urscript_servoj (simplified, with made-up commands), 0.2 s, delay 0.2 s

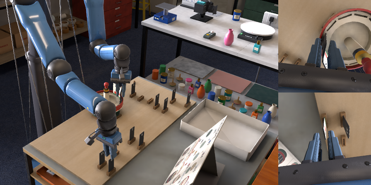R joints 12 41 51 6 -91 -102, 665 -312 121, 4 10 -99, -100 0 -4, 18. L joints -26 5 111 3 -110 147, 428 37 138, 6 -8 -99, -87 -50 -1, 18. Torso joints 830. Base. Camera 1314 -1081 1066, -48 69 -54, 80 60 6
right: servoj([0.2033, 0.7237, 0.8916, 0.1063, -1.5935, -1.7730])
right: rq_move(205)
left: servoj([-0.4460, 0.0846, 1.9356, 0.0513, -1.9257, 2.5615])
left: rq_move(205)
set_torso([0.830])
set_base([0.000, 0.000, 0.0000])

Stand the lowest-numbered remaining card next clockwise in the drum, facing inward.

right: servoj([0.2023, 0.7278, 0.8825, 0.1058, -1.5893, -1.7725])
left: servoj([-0.3001, 0.0939, 2.0681, 0.0727, -1.9804, 2.3820])
set_base([0.000, 0.000, 0.0001])
